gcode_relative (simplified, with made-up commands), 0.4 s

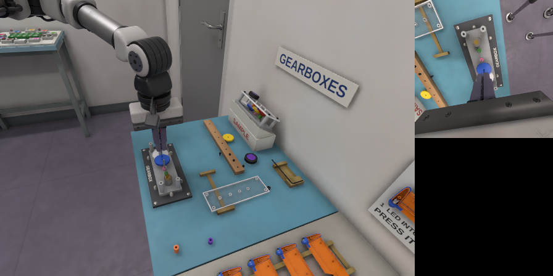R 556 -231 82, 0 0 -100, -75 66 0, 2. Base. Camera 241 -512 444, 70 33 -63, 47 -88 5

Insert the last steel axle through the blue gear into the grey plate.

G91 G1 X-0.1 Y0.0 Z-3.2 A0.0 B0.0 C0.0 S0.0
